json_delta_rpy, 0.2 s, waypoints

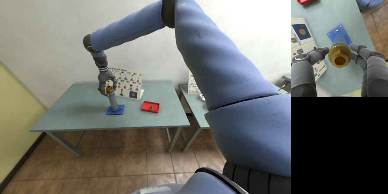R 808 75 227, 0 -1 -100, -65 76 0, 62, tips 0 -43 176, 15 42 178, -15 42 178. Base. Head -16 41. Camera 138 -26 705, 72 -21 -66, -28 -96 0

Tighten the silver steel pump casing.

{"arm": {"position": {"x": 0.9, "y": 0.4, "z": 0.3}, "rotation": {"roll": 0.1, "pitch": 0.1, "yaw": 22.5}, "thumb": {"thumb_x": 0.0, "thumb_y": -0.3, "thumb_z": 0.0}, "index": {"index_x": 0.0, "index_y": 0.3, "index_z": 0.0}, "middle": {"middle_x": 0.0, "middle_y": 0.7, "middle_z": 0.4}}, "head": {"pan": 0.2, "tilt": 0.0}}
